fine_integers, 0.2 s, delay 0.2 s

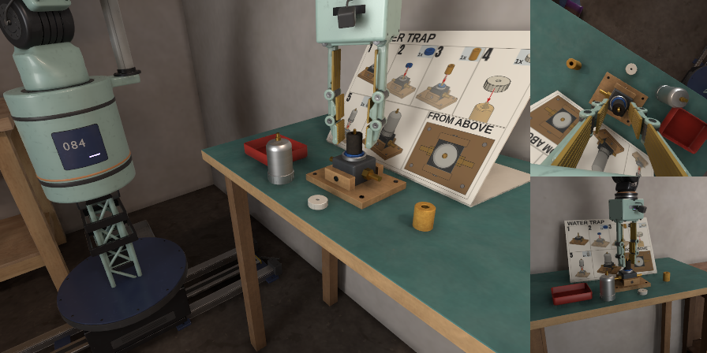R 800 442 113, 0 0 -100, -92 -40 0, 52. Camera 1244 -16 330, -78 45 -43, 53 84 -9
80039,44231,11299,26219,-17241,12,5166

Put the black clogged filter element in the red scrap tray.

80037,44234,11320,26229,-17261,14,1165
